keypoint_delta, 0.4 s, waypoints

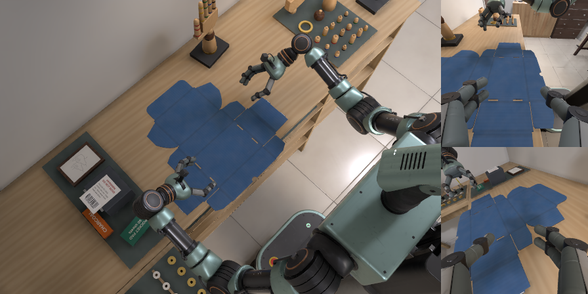R 94 1289 734, -73 54 -42, -36 22 91, 65, tips 0 -42 145, 12 40 147, -12 40 146. L -70 1282 420, 62 54 58, 68 1 -74, 87, tips 0 52 145, 12 -52 147, -12 -51 147. Base. Camera 1402, -1 93 37, 100 1 0

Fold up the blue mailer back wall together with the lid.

R491503509462459517494489507t500499500i500499500m500500500 L543533510520479464548469496t500500500i500500500m500499500 B500500500
